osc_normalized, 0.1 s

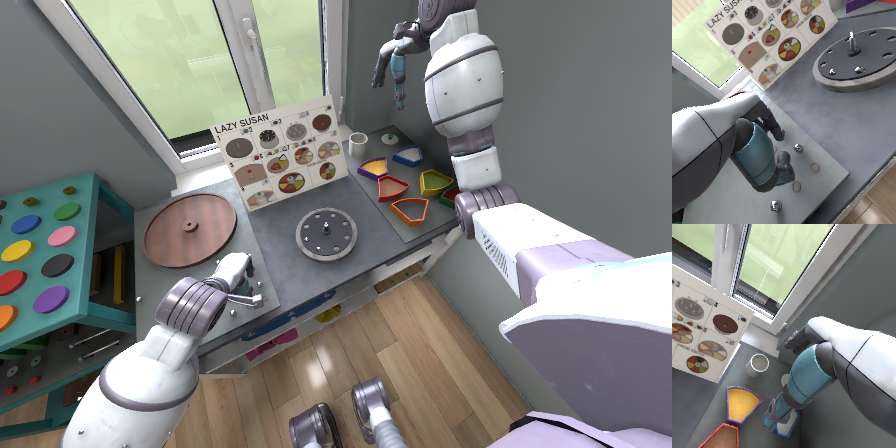R 808 -437 323, -1 0 -100, 100 0 -1, 119, tips 21 -14 152, 30 130 154, 6 130 155. L 490 125 45, 0 0 -100, -98 19 0, 11, tips 24 -36 133, 26 -80 136, 9 -54 92. Base. Head -22 56. Camera 202 -26 672, 51 -20 -83, -37 -93 0

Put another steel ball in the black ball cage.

[0.000, 0.000, 0.000, 0.000, 0.000, 0.000, -1.00, 0.000, 0.000, 0.000, 0.000, 0.000, 0.000, 0.000, 0.000, 0.000, 0.004, -0.021, -0.031, 0.005, 0.013, -0.014, 0.82, 0.000, 0.000, 0.000, 0.000, 0.000, 0.000, 0.000, 0.000, 0.000, 0.000, 0.000, 0.000, 0.000, 0.000]
